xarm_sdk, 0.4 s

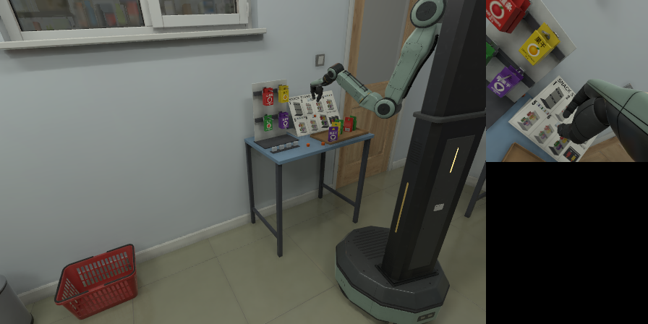R 614 200 289, 34 -15 -93, 93 22 31, 6, tips 20 38 149, 21 74 151, 8 52 90, -13 48 80. Base. Camera -875 985 622, 89 -16 -43, -21 -98 -8
arm.set_servo_cartesian([613.5, 199.8, 288.7, 161.7, 12.5, 99.1])
arm.set_gripper_position(45)
arm.move_thumb(20.1, 37.8, 148.9)
arm.move_index(20.9, 73.8, 150.5)
arm.move_middle(8.2, 52.4, 89.6)
arm.move_ring(-13.4, 48.3, 80.0)
base.move(0.0, 0.0, 0.0)

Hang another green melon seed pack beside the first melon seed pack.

arm.set_servo_cartesian([630.8, 92.7, 253.9, 166.9, 4.6, 70.4])
arm.move_thumb(19.8, 37.5, 148.9)
arm.move_index(20.8, 74.1, 150.7)
arm.move_middle(7.3, 52.3, 89.7)
arm.move_ring(-13.4, 48.1, 80.4)
